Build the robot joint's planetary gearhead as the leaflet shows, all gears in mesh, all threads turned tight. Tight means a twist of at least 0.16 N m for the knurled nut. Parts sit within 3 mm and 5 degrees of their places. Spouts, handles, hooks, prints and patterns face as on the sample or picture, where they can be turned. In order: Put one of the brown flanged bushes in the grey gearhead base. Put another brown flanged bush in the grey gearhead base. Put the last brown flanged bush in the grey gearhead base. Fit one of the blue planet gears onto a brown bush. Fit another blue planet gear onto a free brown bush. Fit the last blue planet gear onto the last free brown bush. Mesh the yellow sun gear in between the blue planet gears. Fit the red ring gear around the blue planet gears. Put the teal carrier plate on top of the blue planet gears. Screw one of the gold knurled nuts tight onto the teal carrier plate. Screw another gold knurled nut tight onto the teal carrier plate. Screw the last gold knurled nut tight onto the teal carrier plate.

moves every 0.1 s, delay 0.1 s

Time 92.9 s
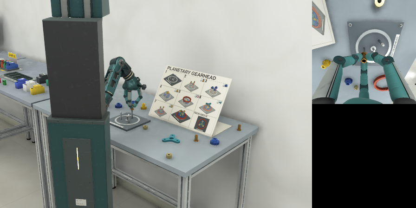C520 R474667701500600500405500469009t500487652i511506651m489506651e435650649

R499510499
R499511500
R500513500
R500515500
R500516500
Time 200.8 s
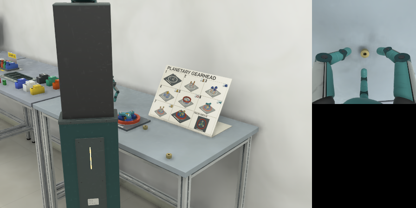C520 R433679755500600500401500487071t500456652i538522653m462522653e423609688

R501515497t500512500i489494500m511494500
R501512498t500512500i489494500m511494500
R500507499t500512500i489494500m511494500
R500503500t500512500i489494500m511493500
Rt500502500i496498499m504498499
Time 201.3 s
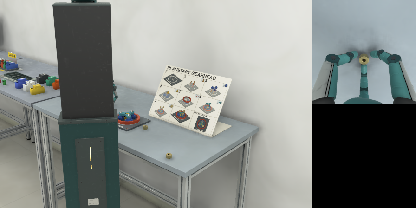C520 R433685753500600500401500487034t500475652i522513653m478513653e423609688

Rt500506498i492495496m508495496
Rt500503500i496498500m503498500
Rt500504499i495497499m505497499
Rt500507497i491495496m510494496
Rt500510495i486492492m514492492
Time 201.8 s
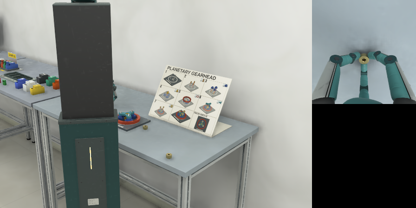C520 R433684754500600500401500487023t500480652i517510653m483510653e423609688

R500499500
R500491500
R500481500500499499500
R498467500500497499500
R496456499499495500500
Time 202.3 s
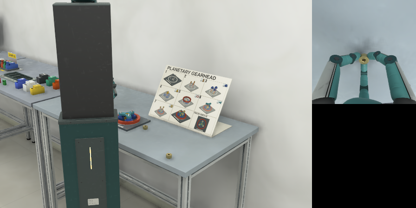C520 R433679754501600500401501486021t500481652i516509652m484509652e423610687

R493459500499490500500
R491470501500484500500
R489485501500481500500
R488494501500480500500
R488500501499480500500
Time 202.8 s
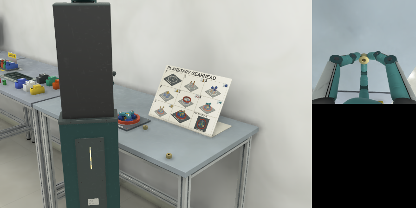C520 R430664754501600501406501466020t500481652i516509652m484509652e422612683

R489501501499481500500
R489500502500481500500
R489500501501481501500
R488500501500481501500
R488500501500481500500
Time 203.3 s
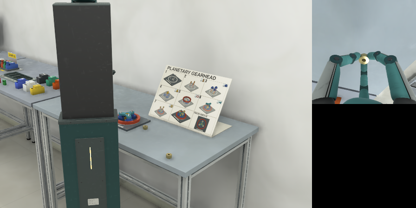C520 R423664755500600500425500433020t500481652i516509652m484509652e422614679

R489500502500481500500
R489500501500481500500
R489500501500481500500
R488500501500481501500
R488500501500481501500
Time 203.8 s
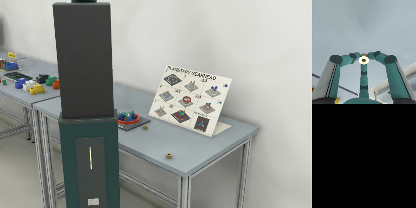C520 R417664756501600500452500412020t500481652i516509652m484509652e421615676

R489499501501480500500
R489500501501480500500
R489500501500481500500
R489500501499482501500
R490500501500483501500
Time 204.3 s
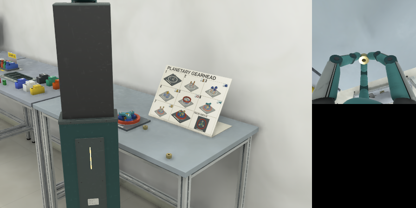C520 R411664756501600500485500401020t500481652i516509652m484509652e422616675

R493500501500488500500
R495500500500492500500
hold
hold
hold
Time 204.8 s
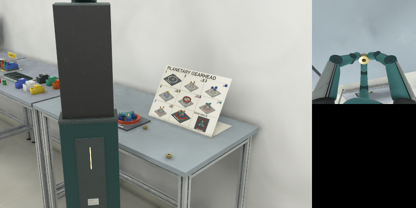C520 R408664757500600500502500400020t500481652i516509652m484509652e422616675

B498500497
B491500486
B481500472
B470501461
R502497496 B462501454
R502497496 B455501445
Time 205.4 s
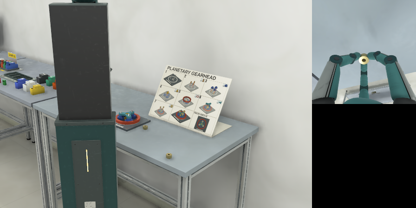C520 R421665752500600500493500400020t500481652i516509652m484509652e427616669

B451502436
B448502429
R500500500 B449502428
B451502431
B456502435
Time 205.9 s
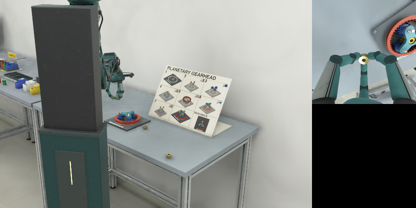C520 R454664725500600500469500405020t500481652i516509652m484509652e439616643

Rt500508497i487493493m513493493 B462501444
B470500456
R498501503 B479500470
B490500484
hold
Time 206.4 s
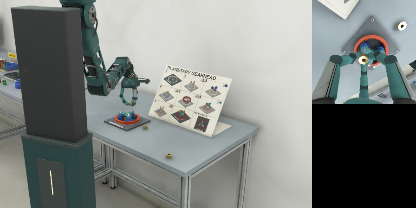C520 R473664700500600500452500412021t500481652i516509651m484509652e444616623

R500502503
hold
hold
hold
hold
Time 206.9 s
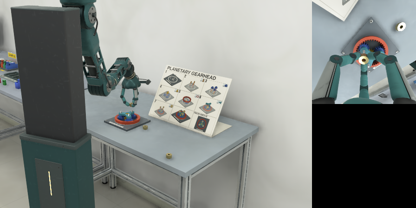C520 R473665700500600500451500413021t500481652i516509651m484509652e444616623

hold
R500500501
hold
hold
R500504500
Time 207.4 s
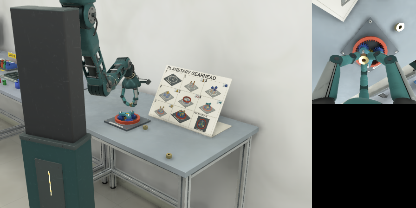C520 R473664700500600500451500413021t500481652i516509651m484509652e444616622

R500509501
R501510501
R501506501
R500503501
hold
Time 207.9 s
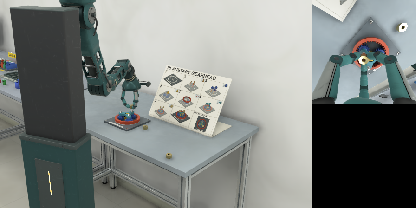C520 R474668700500600500451500413021t500481652i516509651m484509652e444616623

R500500500
hold
hold
R500502500
R500503500
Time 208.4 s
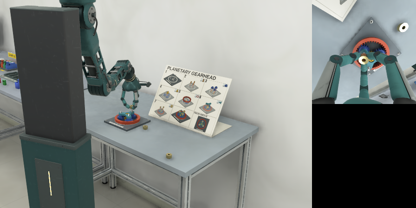C520 R474668700500600500451500413021t500481652i516509651m484509652e444616623

R500505500
R500505500
R500505500
R500505500
R500505500
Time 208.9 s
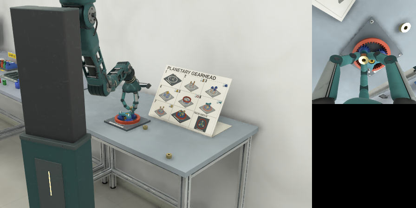C520 R474670700500600500451500413021t500481652i516509651m484509652e444616623

R500504499500501500500
R500501500501505500500
R500501500500510500500
R500501500500520500500
R500501500500528501500
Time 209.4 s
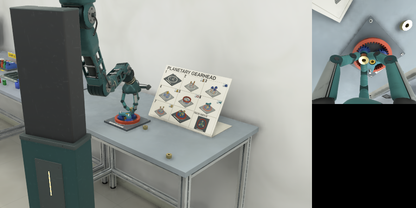C520 R474671700500600501445501416021t500481652i516509651m484509652e443616623

R500501500500532500500
R500501501499531500500
R500501501499521500500
hold
hold
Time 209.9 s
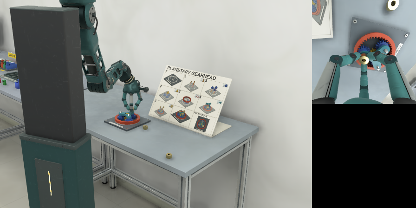C520 R474671700500600500413500451020t500481652i516509651m485509652e442614628

hold
Rt500504498i493497497m507497497
R500501500500499500500t500501500i499500500m501500500
Rt500499500i501500500m499500500
Rt500498500i501501500m499501500
R500501503500497500500t500498500i502501500m498501500
R500500506500496500500t500497500i502501500m498501500
R500498509500495500500t500492500i508505500m492505500
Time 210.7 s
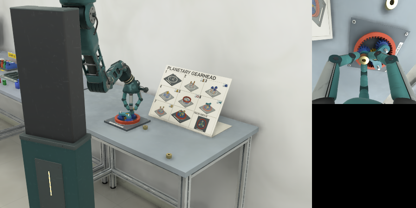C520 R474672701500600500413500451025t500479652i518511652m483510652e442613628

R498497510500496500500t500491500i509505500m491505500
R493498512500497500500i508505499
R487499513i505503499
R485500514
R489499515i497498499
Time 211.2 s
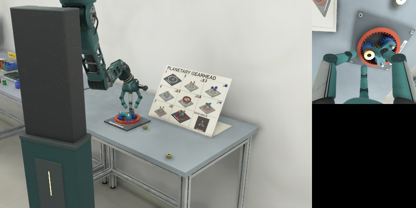C520 R471671706500600500416500446050t500469652i533519653m474515652e442611632

R495500514i495497499
R501500512i494496499
R508501507i495497500
R513500503
R517500497
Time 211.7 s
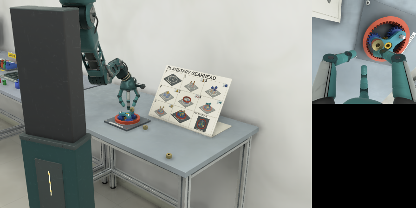C520 R469671712500600500416500446047t500469652i529517652m473516652e442608638

R519501493
R519503488i505503502
R516503485i509505504
R510504483i511507505
R504504483i513508505
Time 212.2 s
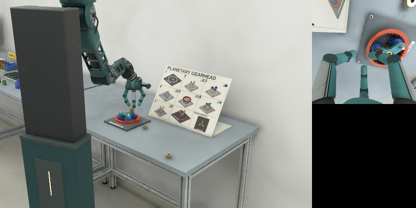C520 R477670710500600500416501446039t500469652i519511649m473516652e445608636

R497504486i513507504
R493501490i509505502
R490500496i500500499
R488501500i495497498
R486500505
